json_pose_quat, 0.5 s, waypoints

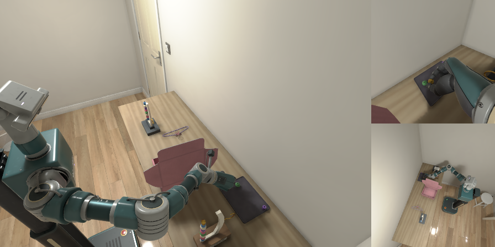R 756 -207 146, 54 37 -76, 59 -81 1, 5, tips 17 32 125, 16 59 126, 7 45 64, -10 43 57, -22 41 52. Base. Camera 338 -652 1000, 30 70 -65, 90 -43 -4
{"arm": {"position": [0.756, -0.207, 0.146], "rotation": [0.101, -0.891, -0.290, -0.334], "gripper": 0.005, "thumb": [0.017, 0.032, 0.125], "index": [0.016, 0.059, 0.126], "middle": [0.007, 0.045, 0.064], "ring": [-0.010, 0.043, 0.057], "little": [-0.022, 0.041, 0.052]}, "base": [0.000, 0.000, 0.000]}

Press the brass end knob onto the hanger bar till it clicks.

{"arm": {"position": [0.713, -0.231, 0.248], "rotation": [0.071, -0.916, -0.198, -0.340], "gripper": 0.000, "thumb": [0.018, 0.049, 0.119], "index": [0.018, 0.043, 0.119], "middle": [0.007, 0.045, 0.063], "ring": [-0.010, 0.043, 0.056], "little": [-0.021, 0.041, 0.052]}}
